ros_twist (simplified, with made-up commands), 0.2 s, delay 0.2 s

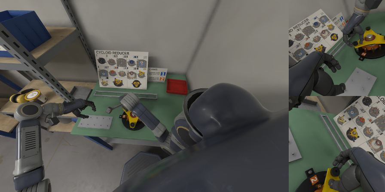R 441 -131 75, -1 0 -100, 99 -12 -1, 34, tips 15 22 125, 24 71 125, 6 71 125, -10 41 65, -22 40 58. L 495 64 130, -13 -22 -97, -36 92 -16, 36, tips 15 -21 124, 24 -72 125, 6 -73 125, -10 -41 66, -22 -38 59. Base. Head -36 53. Camera 94 -43 644, 49 -35 -80, -58 -81 0

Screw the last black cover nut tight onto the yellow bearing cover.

right_twist: {linear: {x: 0.002, y: 0.001, z: 0.000}, angular: {x: -0.01, y: 0.01, z: 0.12}}
right_gripper: {position: 0.021}
right_thumb: {thumb_x: 0.000, thumb_y: 0.010, thumb_z: 0.000}
right_index: {index_x: 0.000, index_y: -0.013, index_z: 0.000}
right_middle: {middle_x: 0.000, middle_y: -0.013, middle_z: 0.000}
right_ring: {ring_x: 0.000, ring_y: 0.000, ring_z: 0.000}
right_little: {little_x: 0.000, little_y: 0.000, little_z: 0.000}
left_twist: {linear: {x: 0.002, y: 0.000, z: -0.001}, angular: {x: 0.00, y: 0.00, z: 0.00}}
left_gripper: {position: 0.036}
left_thumb: {thumb_x: 0.000, thumb_y: 0.000, thumb_z: 0.000}
left_index: {index_x: 0.000, index_y: 0.000, index_z: 0.000}
left_middle: {middle_x: 0.000, middle_y: 0.000, middle_z: 0.000}
left_ring: {ring_x: 0.000, ring_y: 0.000, ring_z: 0.000}
left_little: {little_x: 0.000, little_y: 0.000, little_z: 0.000}
cmd_vel: {linear: {x: 0.000, y: 0.000}, angular: {z: 0.00}}
head: {pan: 0.00, tilt: 0.00}
